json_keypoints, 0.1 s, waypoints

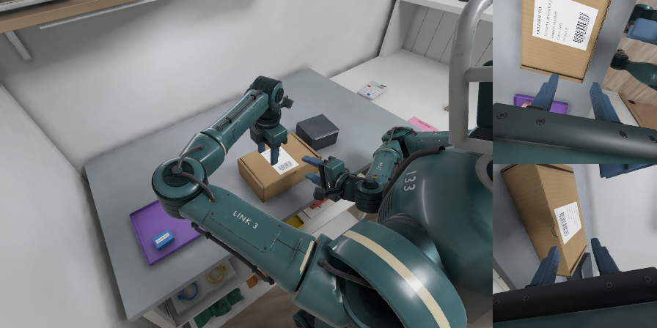R 384 -7 132, 93 0 -36, 36 0 93, 50. L 463 85 182, 0 0 -100, -100 0 0, 50. Base. Camera 43 389 717, 59 -32 -74, -55 -83 -7
{"right": {"points": [272.5, -6.8, 176.1, 371.5, -6.9, 99.8, 397.0, -6.6, 165.0]}, "left": {"points": [462.2, 85.8, 301.8, 427.4, 85.1, 181.7, 497.8, 85.4, 181.9]}, "base": [0.0, 0.0, 0.000]}

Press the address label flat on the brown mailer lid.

{"right": {"points": [270.1, -13.5, 198.2, 366.3, -13.5, 118.4, 394.1, -13.4, 182.6]}, "left": {"points": [464.8, 115.0, 329.4, 429.7, 114.6, 209.4, 500.1, 114.9, 209.5]}, "base": [-0.2, 0.3, 0.001]}
